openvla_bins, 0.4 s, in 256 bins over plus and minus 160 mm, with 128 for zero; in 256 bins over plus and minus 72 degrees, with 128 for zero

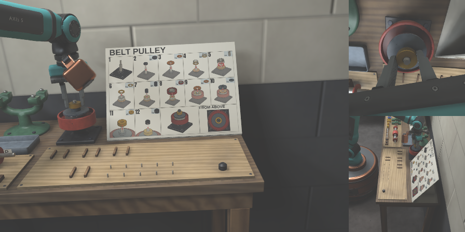R -311 -43 1004, 5 93 36, 95 -16 28, 36. Camera 418, -5 -93 -36

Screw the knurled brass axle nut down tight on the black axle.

128 128 128 129 142 134 107
